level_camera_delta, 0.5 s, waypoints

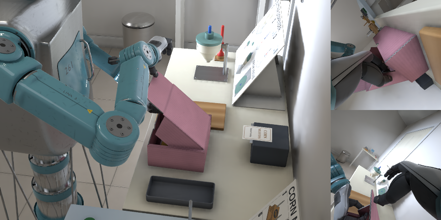R -15 683 1199, 18 87 47, 37 -50 79, 67, tips 15 6 124, 21 88 125, 4 87 125. L 33 851 1208, 98 2 -21, 21 -2 98, 0, tips 15 -37 124, 21 -50 123, 4 -50 124. Base. Camera 1785, 0 58 81, 100 0 0

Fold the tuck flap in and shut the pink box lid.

R485550502500500500499t500500500i500500500m500500500 L500500500500500500500t501487496i499507497m501506497 B500501500
